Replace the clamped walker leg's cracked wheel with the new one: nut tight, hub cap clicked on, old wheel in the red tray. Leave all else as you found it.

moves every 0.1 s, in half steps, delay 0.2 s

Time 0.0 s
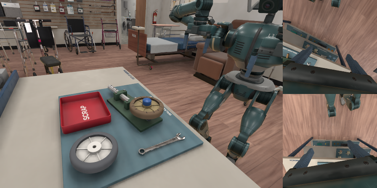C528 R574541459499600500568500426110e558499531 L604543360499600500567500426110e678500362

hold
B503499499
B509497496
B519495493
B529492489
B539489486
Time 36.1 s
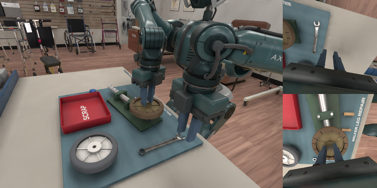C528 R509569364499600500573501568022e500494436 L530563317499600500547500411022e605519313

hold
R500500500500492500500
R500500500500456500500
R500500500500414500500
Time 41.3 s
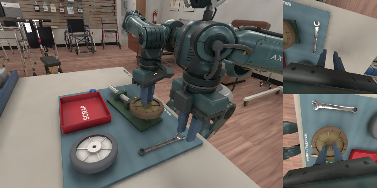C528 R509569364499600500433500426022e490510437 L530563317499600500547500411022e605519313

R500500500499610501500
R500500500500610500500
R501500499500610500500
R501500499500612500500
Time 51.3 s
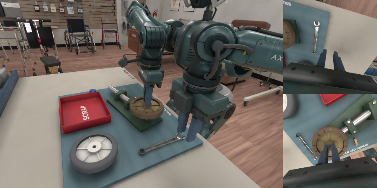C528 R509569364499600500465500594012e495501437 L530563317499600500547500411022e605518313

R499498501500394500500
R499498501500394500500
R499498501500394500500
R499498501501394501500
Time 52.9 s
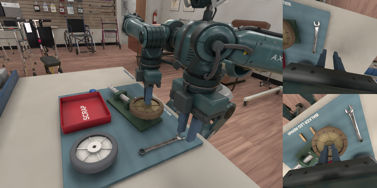C528 R509569364499600500529500404012e489513437 L530563317499600500547500411022e605518313

R499496501500400500500
R499498501500438500500
R500502500500476500500
R500502500501496501500
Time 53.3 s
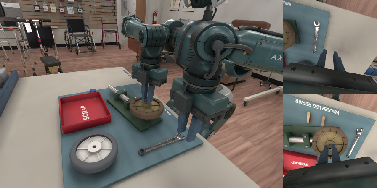C528 R509568364500600499585500447012e489515437 L530563317499600500547500411022e605518313

hold
R500498500
R500484500
R500472503 L497500506500500500530
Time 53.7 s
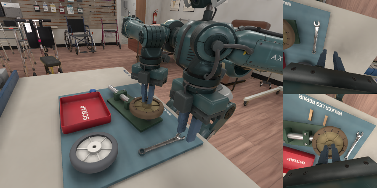C528 R509568364499600500587501451012e489515437 L530563317499600500547500411022e605518313

R495466513 L486500529
R488470525 L473500558
R474482551 L462500582
R465496577 L457502595
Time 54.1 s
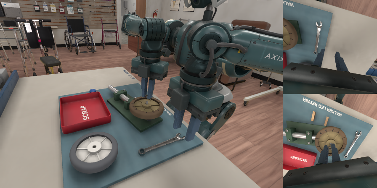C528 R508563366499600500587501451012e489513438 L528563321499600500547501412039e603518313

R459502591501502499500 L455502602e428476507
R456504593 L454500603e422472513
R456504593501502499500 L454500600e416476518
R457504595 L456502599e419480521
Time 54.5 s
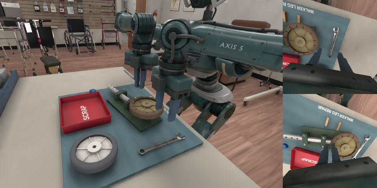C528 R500561382499600500587501450012e479511451 L519563341500600500547500411052e591515313

R457504595500502500500 L462502582
R457504592e475500597 L471500563
R465504577 L485500536
R474502557 L494500514
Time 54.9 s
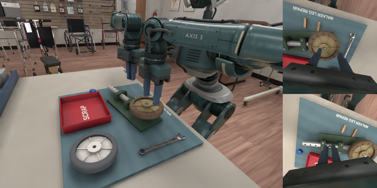C528 R491562402499600499586500449012e470512471 L510563360500600500547500411052e574510318

R485500531503502500500
R494500511
hold
hold
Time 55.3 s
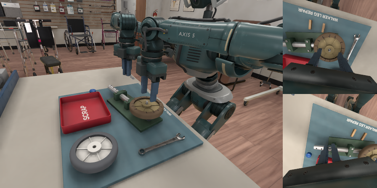C528 R486563412499600500586501449012e467513484 L509563363499600500547501411052e570509319

L497522500
L496542501
L497544500
L497532500
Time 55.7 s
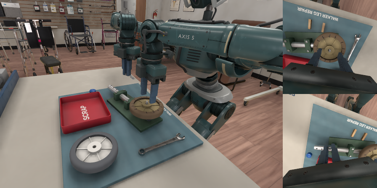C528 R486563412499600500586501448012e467512484 L508566363499600500547501411052e569510319

L500518500
hold
L500500500
L500500500500500500460
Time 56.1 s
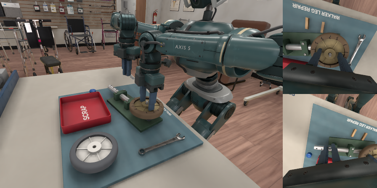C528 R486563412499600500586501448012e467513484 L508572363499600500546500411052e568513319

L500500500500500500460
L500500500500500500460
L500500500500500500460
L500500500500500500465
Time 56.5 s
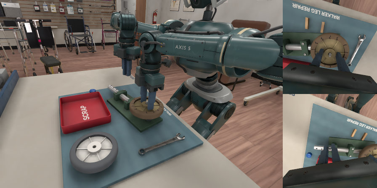C528 R486563412499600500586501448012e467513484 L508572363499600500547501411037e568513319

hold
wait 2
L500476500
L500452500
L500436500
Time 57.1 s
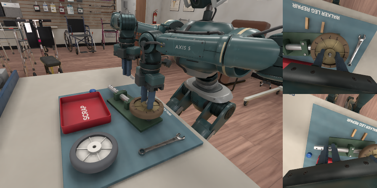C528 R486563412499600500586501448012e467513484 L508572363500600500547500411034e568513319

L497436500e500468508
L482450501
L462466503
L432486506
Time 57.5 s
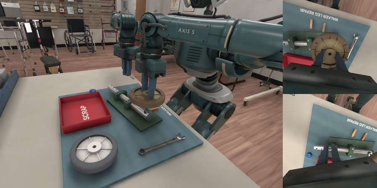C528 R486563412499600500586501448012e467512484 L507559363499600500547501411034e569509320

L406498508
L395510511
L392516510e419504557
L394526509
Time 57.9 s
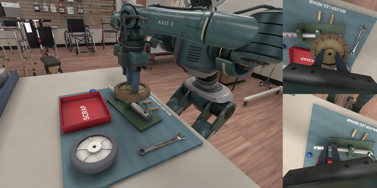C528 R486563412499600500586501448012e467512484 L492557365500600501547500411034e559507325

L394532509
L396538509
L398538508
L409540508
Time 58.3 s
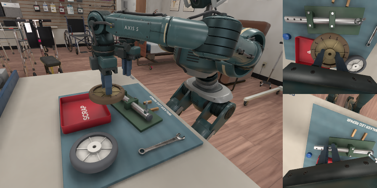C528 R486563412499600500586501448012e467512484 L469562366500600501547500412034e542510338

L419540507
L442552505
L469570502
L490570498
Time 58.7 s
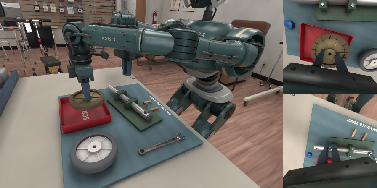C528 R486563412499600500586501448012e467512484 L451571368500600501547501412034e527517356

L497550497
L499526501
hold
L500500500
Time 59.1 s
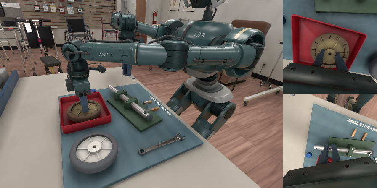C528 R486563412499600500586501449012e467512484 L449583368500600500547500412034e524525362

hold
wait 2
L500500500500500500518
hold
hold
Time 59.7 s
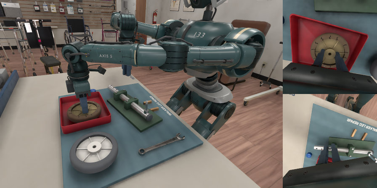C528 R486563412499600500586501448012e467512484 L449584368500600500547500411034e524526362

hold
L500494500
L503464497e499474499
L508438488
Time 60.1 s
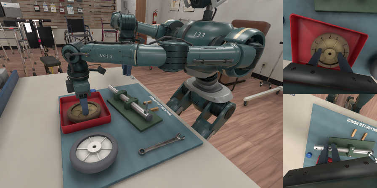C528 R486563412499600500586501448012e467512484 L449584368500600500547500411052e524526362

L520436457
L532454429
L541476407
L546492400e548488425
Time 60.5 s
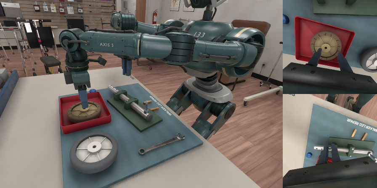C528 R486563412499600500586501448012e467512484 L452573362499600500547500412052e526520358

L547500395e550492431
L546500397e546498441
L546502397e544502448
L544502401e541502456
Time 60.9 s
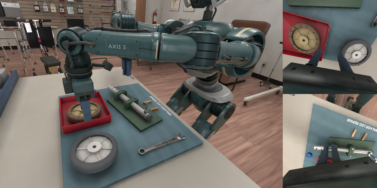C528 R486563412499600500586501448012e467512484 L462571341499600500547500412052e536517343

L540500416e535504464
L529500437e525504477
L515500467e512502489
Le501498499
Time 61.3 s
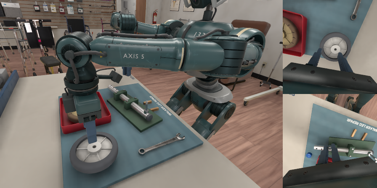C528 R486563412499600500586501448012e467513484 L471571322499600500546501411052e544518333

hold
hold
L504522502
L508542500
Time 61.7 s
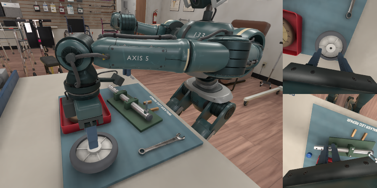C528 R486563412499600500586501448012e467513484 L472571319500600500546500411052e546518332

L507546499
L503534500
R500500500 L501520501
L500506500
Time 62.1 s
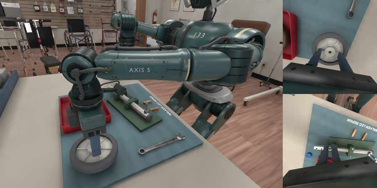C528 R486563412499600500586501449012e467513484 L473578319500600500547500412052e547521330

hold
hold
L500500500500500500460
L500500500500500500460
L500500500500500500460
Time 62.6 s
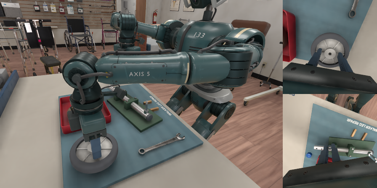C528 R486563412499600500586501448012e467513484 L473580319500600500547500411052e547522330

L500500500500500500460
L500500500500500500466
hold
hold
